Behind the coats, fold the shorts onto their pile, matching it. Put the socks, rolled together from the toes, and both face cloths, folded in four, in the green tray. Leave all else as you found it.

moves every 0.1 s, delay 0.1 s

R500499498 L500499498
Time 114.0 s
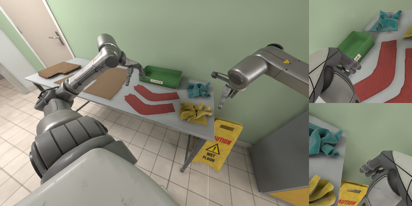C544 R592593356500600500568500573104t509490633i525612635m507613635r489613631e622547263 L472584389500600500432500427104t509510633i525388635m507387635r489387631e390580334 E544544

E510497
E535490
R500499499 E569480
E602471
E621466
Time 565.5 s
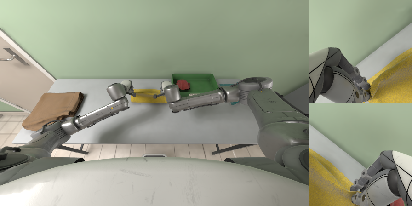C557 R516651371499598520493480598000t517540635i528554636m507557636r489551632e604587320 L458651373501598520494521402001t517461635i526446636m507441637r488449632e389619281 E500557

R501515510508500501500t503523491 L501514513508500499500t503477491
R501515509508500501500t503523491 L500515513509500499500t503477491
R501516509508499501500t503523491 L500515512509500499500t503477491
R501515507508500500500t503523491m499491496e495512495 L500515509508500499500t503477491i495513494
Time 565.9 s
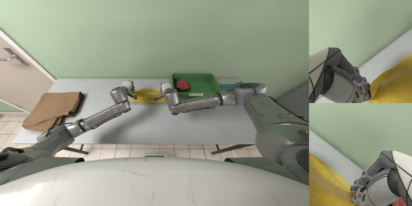C557 R516657376497595531493469595000t517540635i528554636m507557636r489551632e603593317 L458658379502595531494531405001t517461635i526446636m507441637r488449632e392623277 E500557

R501513505507500501500t503523491 L500513506507500500500t503477491
R501510502505500501500t503523491 L500511503505500500500t503477492
R501508500504500500500t503523492 L500508501504500500500t502478492i497516494
R501504499t503523492 L500503500t502478492
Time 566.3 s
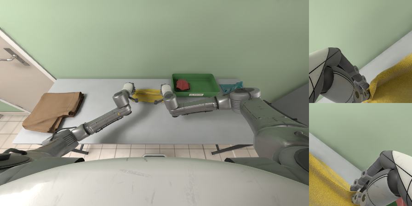C557 R517663379497592539493461592000t517540635i528555636m506557636r489551632e601597315 L458663382502592539494539408000t517459634i525444636m507442637r488449632e395627274 E500557

Rt503523492 Lt502478492
Rt503523491 Lt502478492
Rt503523491 L500500499t502478492i494512495
Rt503523491 Lt502478492
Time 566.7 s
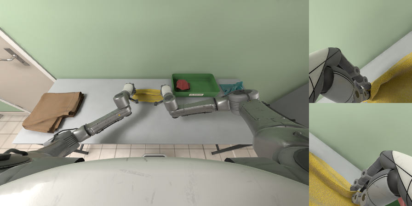C557 R517664379497591540493460591000t517540635i528555636m506557636r489551632e601598315 L458664382502592540494540409000t517459635i528447635m507441637r488449632e396627274 E500557

R500500499t503523491 L500500499t502478492
R500501499t503523491 L499501499t502478492
R500503499t503523491 L499503499t502478492
R501504499t503523491 L500504499t502478491i494514494
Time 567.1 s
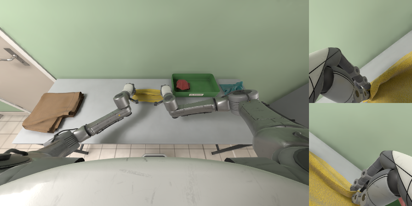C557 R517664379497591540493460591000t517540635i528555636m506557636r489551632e601598315 L458665382502592540494540409000t517459635i528446636m507441637r488449632e396628273 E500557

R501505499t503523491 L500505499t502478491
R501505499t503523491 L500505499t502478491e501500501
R501504499t503523491 L499504499t502478492e500500501
R500503499t503523491 L499502499501500500500t502479492e501500501
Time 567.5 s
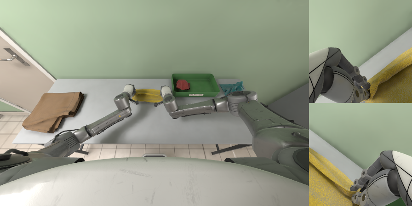C557 R517667379497592540493460591000t517540635i528555636m506557636r489551632e600600314 L458667382503591540494540409000t517458635i527445636m507442637r488449632e396628273 E500557

R500501499501499500500t503523491 Lt502479492
Rt503523491 L500500499t502479492
Rt503523491 Lt502479492
Rt503523491 Lt502479492
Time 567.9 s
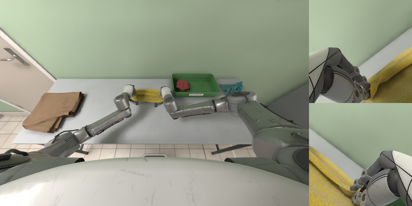C557 R517667379497591541492459591000t517540635i528555636m506557636r489551632e600600314 L458667382503591541494541409000t517458635i527445636m507442637r488449632e396628273 E500557

Rt502522492 Lt502479492
R501498500498501500500t501515494i496493497m500497497r500506501 L500499500498500500500t501487495i497507497m499503497r500494501
R501498501496501500500t499497498i498508500m500511499r500514501 L500498501496500500500t499504499i499491501m500490499r500486501
R501497502495500500500t497484500i499517500m500517500r500523501 L500497503495500500500t497518500i499479500m500484499r500477501
R500496503495500500500t497481500i500523499m500514499r500523500 L500497503495499501500t497521500i499477499m500487499r500477500
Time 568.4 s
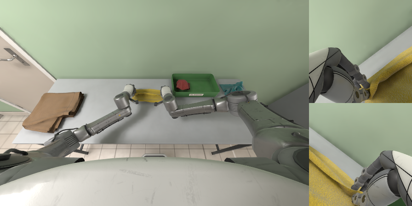C557 R517667379497593537493463593014t516535634i526563636m506567636r489566633e600599315 L458667383503593537494537407013t516463634i526436637m507432636r488434633e396627275 E500557

R500495502495500500500i498517499m500513500r500513499e498490508 L501496502495500501500t497519500i499483499m500487500r500487499
R500496502495500499500t499494500i498508500m500507500r500506498 L501496501495500501500t498513499i499493499m500493500r500494499
R500496502495500499500i499502500 L500496502495500500500t499509499i499499500r500498499
R500496502495500500500r500501500 L500496502495500500500i500501500
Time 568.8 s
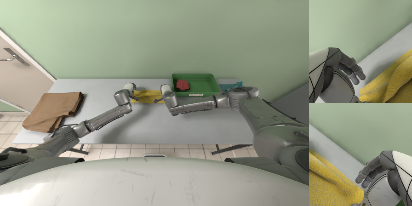C557 R517666380498595530493470595042t514521634i524580636m506579635r489580631e600595317 L458666384502595530494530405046t513482633i525420635m507420635r488420632e395624280 E500557

R501495502496500500500 L500496502495500500500t500502500
R501495502496500500500 L500495501496500501500t500500501
R501493501495500500500 L500493501496500501500t501495501
R502490500495500499500 L499490500495500500500t501494501
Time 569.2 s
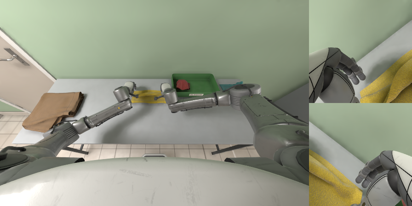C557 R517664381498597523493477597042t514521634i525580635m506579635r489580632e600592319 L458665384501597524494524403046t513483634i525420635m507420635r488420631e394621283 E500557

R503485499495500499500 L497485499495500500500
R503482498495500500500 L496481498495500500500
R503478496495500500500e505481507 L495477496495500501500
R504476495495500500500e505478508 L494476494495500501500e488483511
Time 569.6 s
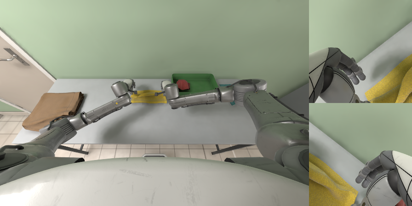C557 R518658380498599516493484598042t514521634i525580635m506579635r489580632e603586321 L456658384501599516494517402042t514478634i525421635m507420635r488420631e391617287 E500557

R503476494495500499500 L492476492495500500500
R503477494496500499500 L491477491496500500500
R501484495497500500500 L494485493497500501500
hold
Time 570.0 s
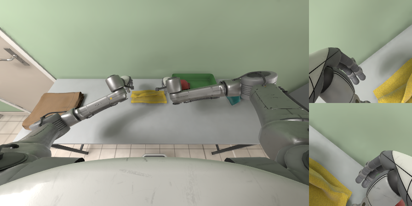C557 R519649378499599511493489599042t514521634i525580635m506579635r489580632e605579323 L453650380501599511494511401042t514478634i525421635m507420635r488419631e386611289 E500557

hold
L501499500
hold
hold
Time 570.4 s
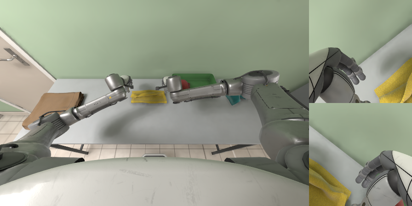C557 R519649378499599510493490599042t514521634i525580635m506579635r489580632e605578323 L453649380500599510494510401042t514478634i525421635m507420635r488419631e386611289 E500557

L501499496t501497500i500503500m500503500r500503500
L502499494t501494500i500507500m500507500r500507500
L504500492501500499500t502491500i500510500m500509500r500509500
L505500489502500499500t502490500i500510500m500510500r500510500
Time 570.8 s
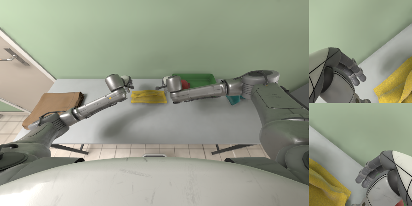C557 R519649378499599510493490599042t514521634i525580635m506579635r489580632e605578323 L454649379500599511494511401033t514474634i525426636m507425635r488425631e386611289 E500557

L506501486502500500500t501491500i500505500m500505500r500505500
L507502484503500500500t501497500i500505500m500505500r500505500
L508504484503500500500i500501500m500501500
L508506484503500500500t500496499i499504499m500502499
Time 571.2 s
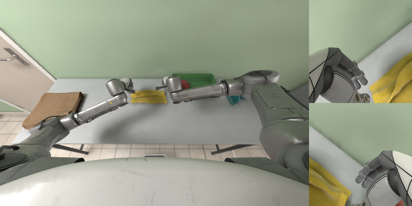C557 R519649378499599510493490599042t514521634i525580635m506579635r489580632e605578323 L457651373501599515494515401015t516466634i525434636m507434635r488434631e387615284 E500557

L508506484503500500500t500499500i500501500m500502500r500501500
L508508485503500499500t500499500i500502500m500501500
L508510486503500499500t500494498i500504499m500502499
L508512488504501500500t500499500i500501500m500501500
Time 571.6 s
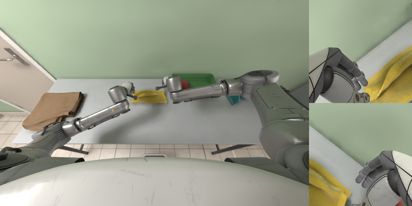C557 R519649378499599510493490599042t514521634i525580635m506579635r489580632e605578323 L460654368502598519494519402010t516462634i525437635m507435635r488434631e388620278 E500557

L507513491t500501501i500498501m500500501e504508491
L506514493503500500500i500497501m500499501e504507493
L504516494
L503517496502500499500
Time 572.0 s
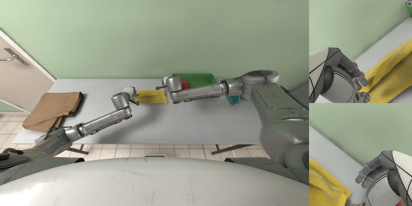C557 R519649378499599510493490599042t514521634i525580635m506579635r489580632e605578323 L462660365501597523494523403012t516463635i525436636m507435636r488435631e390623274 E500557

L502516500
L501515503
L501512506
L501509506
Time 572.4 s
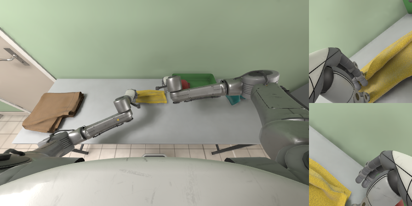C557 R519649378499599510493490599042t514521634i525580635m506579635r489580632e605578323 L463667366502597524494524403012t516463635i525435636m507435636r488435631e392626273 E500557

L501506506
L500504504
hold
hold
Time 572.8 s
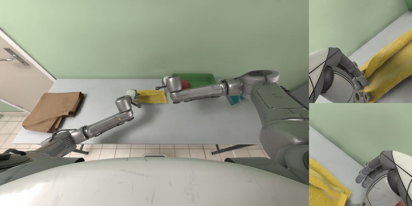C557 R519649378499599510493490599042t514521634i525580635m506579635r489580632e605578323 L463669368502597524494524403012t516463635i525435636m507435636r488435631e393626273 E500557

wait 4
L499500499
hold
hold
Lt500501500
hold
L500500500t500502500i500499500r500499500
L501500501500500501500t499506500i500496500m500496500r500496500
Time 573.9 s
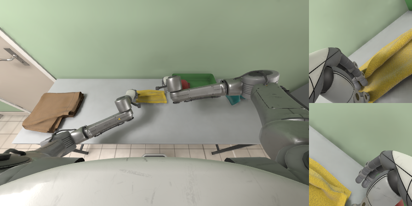C557 R519649378499599510493490599042t514521634i525580635m506579635r489580632e605578323 L463669368502597524494524403012t516463634i525435636m507435636r488434631e393626273 E500557

L502499502t498511500i500492500m500492500r500493500
L502499503498500501500t498515499i500490500m500490500r500490500
L501499503497500501500t497518499i500489500m500490500r500489500
L500500503496500501500t497519499i500490500m500490500r500489500
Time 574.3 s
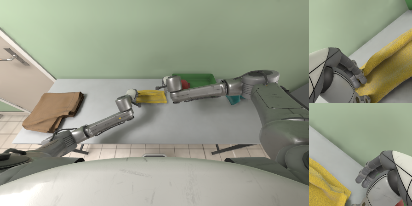C557 R519649378499599510493490599042t514521634i525580635m506579635r489580632e605578323 L463669370501597522494522403031t515474633i525426636m507426636r488425631e394625276 E500557

L500500503496500500500t497519499i500490500m500489500r500490500
L501500503497500500500t497519499i500490500m500489500r500490500
L500500503497500500500t497519498i500489500m500489500r500490500
L500500503t497518498i500489500m500489500r500489500
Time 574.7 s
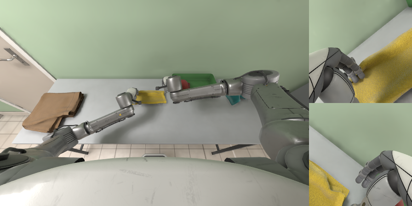C557 R519649378499599510493490599042t514521634i525580635m506579635r489580632e605578323 L464669371501598517494517402065t511494632i525412636m507412636r488411632e394624279 E500557

L500500503498499500500t498516498i500489500m500489500r500489500
L501500502498500500500t498513499i500490500m500490500r500489500
L501500503498500500500t498511499i500492500m500492500r500492500e501495509
L500500503t499505500
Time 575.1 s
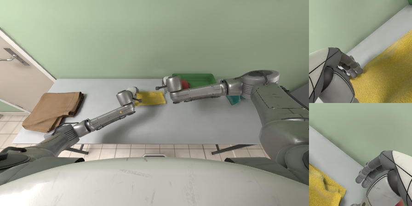C557 R519649378499599510493490599042t514521634i525580635m506579635r489580632e605578323 L464669372501599513494513401098t509513631i525398636m507398636r488397632e395623282 E500557

L500499503499500501500t500499500
L501499502t501495501
L501499503499500500500t501488504m500501500r500502500
L501500503t501490503m500499499r500499500
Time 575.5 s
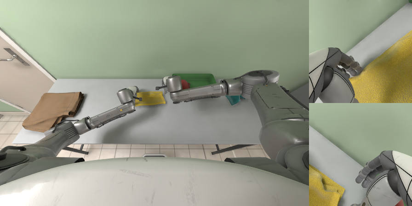C557 R519649378499599510493490599042t514521634i525580635m506579635r489580632e605579323 L464669374500599511494511401102t508513631i525395636m507395636r488394632e395622284 E500557

L500499503499500500500t501490502
L501500502t501493501m500499500
L501500503t501494501
L501499503500500500500
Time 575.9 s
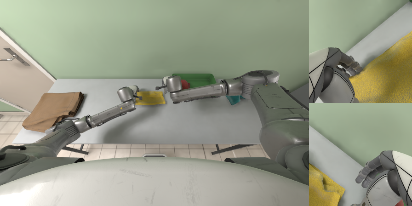C557 R519649378499599510493490599042t514521634i525580635m506579635r489580632e605578323 L464669375500600510494510401092t510503634i525395636m507394635r488394632e396621285 E500557

L501499503
L501499503499500500500t500498500
L501500503t500499500
L500500502
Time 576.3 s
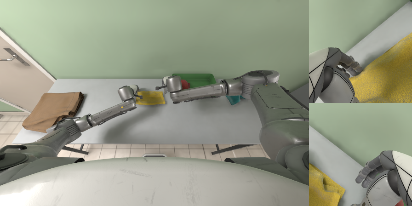C557 R519649378499599510493490599042t514521634i525580635m506579635r489580632e605578323 L464669377500600508494508401090t510501634i525395636m507394635r488394632e397621287 E500557

L500500502t500501500
L500499502500500500500
L501499503t500501500
L501499503500500500500
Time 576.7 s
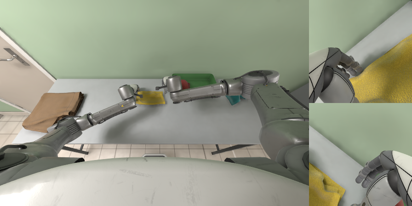C557 R519649378499599510493490599042t514521634i525580635m506579635r489580632e605578323 L464669378500600508494508400092t510503634i525395636m507394635r488394632e398620288 E500557

L501499503
L500499501500500500500
hold
hold
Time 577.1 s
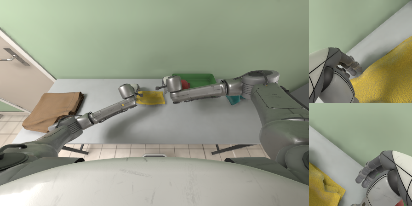C557 R519649378499599510493490599042t514521634i525580635m506579635r489580632e605578323 L465669379500600507494507400092t510503634i525395636m507394635r488394632e398620289 E500557

L500495500t501496500i500501499m500503500r500502500
L499491500t501493500i500505499m500507500r500506500
L498485500t502491500i500508500m500510500r500509500
L497481499500500499500t502490500i500509500m500510500r500510500
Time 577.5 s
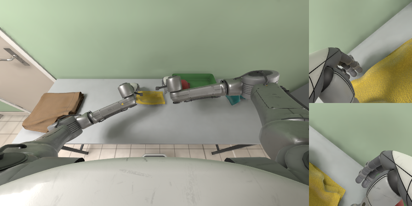C557 R519649378499599510493490599042t514521634i525580635m506579635r489580632e605578323 L464666379500600507494507400079t511496634i525400635m507401635r488400632e397619289 E500557

L495477499t502490500i500510500m500510500r500510500
L493474498t502489500i500510500m500510500r500510500e488487507
L488473498500501500500t501496500i500505500m500505500r500505500e485485506
L486474497t500497500i500505500m500505500r500505500
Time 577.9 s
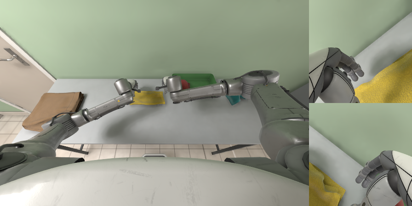C557 R519649378499599510493490599042t514521634i525580635m506579635r489580632e605578323 L461656379501600507494507400056t513485634i525412635m507413635r488412632e392615291 E500557

L485479496499501500500t499500500i500501500m500501500r500506500
L486484496t500493500i500504500m500503500r500503500
L489488497500501500500t500499500
L492491498t500496500i500503500
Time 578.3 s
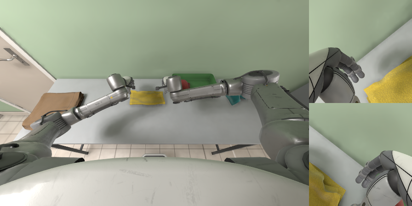C557 R519649378499599510493490599042t514521634i525580635m506579635r489580632e605578323 L456649378501600507493507401050t513481634i525415635m507416635r488416632e388612290 E500557

Lt500501500i500501500
L499498499
L500499499
hold
Rt500499500i500501500m500502500r500501500
R499497499500498500500t499497500i500504500m500504500r500504500 L498498499501501500500
